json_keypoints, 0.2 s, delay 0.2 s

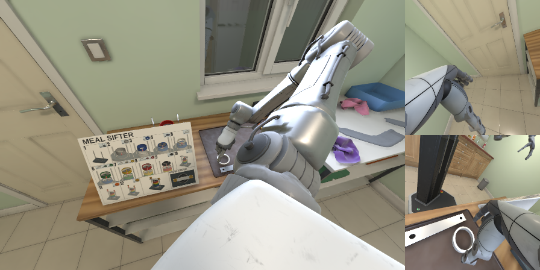R 276 -467 59, 0 0 -100, 6 100 0, 57, tips 10 1 134, 16 100 135, 7 47 80, -11 43 71. L 490 449 372, 0 0 -100, -100 0 0, 104, tips 9 10 133, 25 -112 135, 6 -113 135, -11 -113 131. Base. Head -51 45. Camera 103 -63 626, 44 -55 -71, -78 -62 0
{"right": {"points": [275.8, -467.8, 179.3, 273.6, -505.6, 59.2, 278.4, -429.2, 59.4], "thumb": [10.5, 1.0, 134.1], "index": [16.1, 100.3, 135.4], "middle": [6.9, 47.2, 80.1], "ring": [-10.8, 43.4, 71.2]}, "left": {"points": [490.0, 449.0, 491.9, 427.9, 448.8, 372.0, 551.6, 448.8, 371.8], "thumb": [8.8, 9.9, 133.1], "index": [24.9, -112.5, 134.8], "middle": [6.5, -112.6, 135.3], "ring": [-11.4, -113.3, 131.3]}, "base": [0.0, 0.0, 0.000], "head": [-0.898, 0.786]}

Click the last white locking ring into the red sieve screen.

{"right": {"points": [275.7, -467.4, 143.1, 273.4, -505.2, 23.0, 278.2, -428.7, 23.3], "thumb": [10.4, 1.1, 134.1], "index": [16.1, 100.5, 135.4], "middle": [6.9, 47.2, 80.2], "ring": [-10.8, 43.9, 71.1]}, "left": {"points": [490.5, 448.3, 491.8, 428.5, 448.1, 371.9, 552.2, 448.1, 371.7]}, "base": [0.0, 0.1, 0.000], "head": [-0.895, 0.786]}
